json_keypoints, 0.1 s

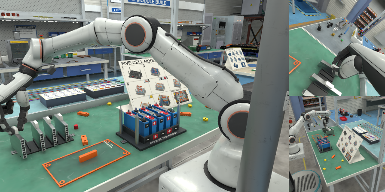R 617 489 101, 0 0 -100, -17 99 0, 9, tips 21 51 177, 34 81 179, 9 82 178, -14 57 94, -30 56 85. Base. Camera -211 521 438, 77 -56 -30, -58 -81 1
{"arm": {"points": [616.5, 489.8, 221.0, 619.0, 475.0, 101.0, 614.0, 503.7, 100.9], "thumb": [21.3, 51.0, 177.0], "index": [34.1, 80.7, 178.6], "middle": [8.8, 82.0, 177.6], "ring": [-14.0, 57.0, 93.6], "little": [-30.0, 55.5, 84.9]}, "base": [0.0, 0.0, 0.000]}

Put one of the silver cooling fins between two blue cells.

{"arm": {"points": [616.5, 489.7, 220.5, 618.8, 475.2, 100.6, 614.0, 503.2, 100.5], "thumb": [21.3, 49.7, 176.7], "index": [33.9, 80.5, 178.3], "middle": [8.8, 78.0, 177.6], "ring": [-14.1, 57.1, 93.2], "little": [-29.6, 55.6, 85.1]}, "base": [0.0, -0.1, 0.000]}
